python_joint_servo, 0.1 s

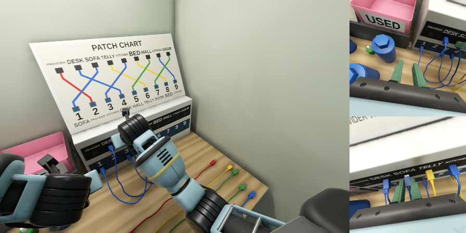R joints 57 -10 -24 85 0 -85 12, 631 -11 175, 64 18 -75, 27 -96 0, 15. L joints 127 23 -123 126 -125 81 -54, 464 132 192, 63 19 -75, 28 -96 -1, 25. Torso joints 481. Base. Head -22 34. Camera 140 -33 602, 77 -31 -56, -37 -93 0
right.servo_j([0.999, -0.181, -0.420, 1.475, 0.006, -1.489, 0.214])
right.gripper.move(0.015)
left.servo_j([2.224, 0.406, -2.143, 2.199, -2.180, 1.411, -0.944])
left.gripper.move(0.025)
torso.move(0.481)
base.move(0.000, 0.000, 0.000)
head.move(-0.380, 0.592)

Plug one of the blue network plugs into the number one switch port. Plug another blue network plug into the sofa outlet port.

right.servo_j([1.017, -0.187, -0.417, 1.430, 0.005, -1.456, 0.215])
right.gripper.move(0.000)
left.servo_j([2.223, 0.408, -2.144, 2.195, -2.180, 1.407, -0.949])
